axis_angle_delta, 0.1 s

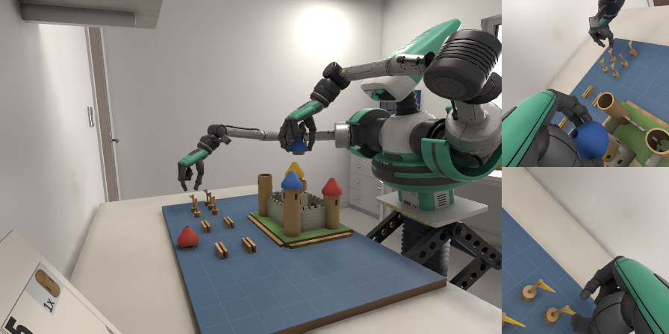R 754 -191 104, 8 4 -100, 92 38 9, 12, tips 15 28 124, 15 65 125, 6 43 74, -10 40 66, -22 39 59. L 439 8 248, 1 0 -100, -98 20 0, 47, tips 15 -15 124, 23 -76 125, 6 -77 125, -10 -43 56, -22 -41 51. Base. Camera 753 832 347, -20 -96 -18, -98 21 -3

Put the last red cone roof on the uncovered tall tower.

right position: 0.0 0.0 0.1; rotation: -0.19 -0.97 0.16 0.1; gripper: 1.2; thumb: 0.0 0.0 0.0; index: 0.0 0.0 0.0; middle: -0.1 0.0 0.0; ring: 0.0 0.0 0.0; little: 0.1 0.0 -0.1
left position: -2.3 -4.6 -2.8; rotation: -0.84 0.39 -0.39 0.3; gripper: 3.2; thumb: 0.0 -1.3 -0.2; index: -0.1 0.6 -0.1; middle: 0.0 0.6 -0.2; ring: 0.0 0.0 0.0; little: 0.0 0.0 0.0
base: 0.0 0.0 0.0
